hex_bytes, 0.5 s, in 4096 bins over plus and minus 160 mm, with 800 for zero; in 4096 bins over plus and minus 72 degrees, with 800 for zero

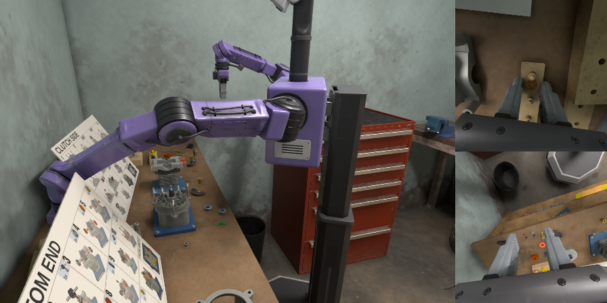R -26 216 1395, 0 100 0, 12 0 -99, 42. L -423 512 648, 0 100 0, -97 0 -23, 30. Base. Camera 534, 0 34 94, 100 1 0

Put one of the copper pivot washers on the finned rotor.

8008008008008008008E67FC802817800800800BA6800800800
